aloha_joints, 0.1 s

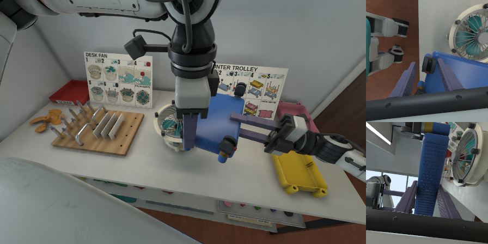R joints 63 45 -84 89 -6 49 -19, 465 3 275, -4 100 1, 0 1 -100, 44. L joints 117 34 -94 118 -65 89 17, 342 101 324, 0 0 -100, 92 40 0, 52. Torso joints 371. Base. Head 23 48. Camera 143 31 598, 62 26 -74, 39 -92 0
[2.046, 0.591, -1.640, 2.061, -1.129, 1.559, 0.290, 0.40, 1.102, 0.788, -1.474, 1.552, -0.103, 0.855, -0.327, 0.35, 0.371, 0.000, 0.000, 0.000, 0.401, 0.837]

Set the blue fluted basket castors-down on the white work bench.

[2.108, 0.590, -1.703, 2.064, -1.098, 1.515, 0.756, 0.40, 1.070, 0.846, -1.461, 1.638, -0.073, 0.782, -0.369, 0.27, 0.371, 0.000, 0.000, 0.000, 0.400, 0.837]
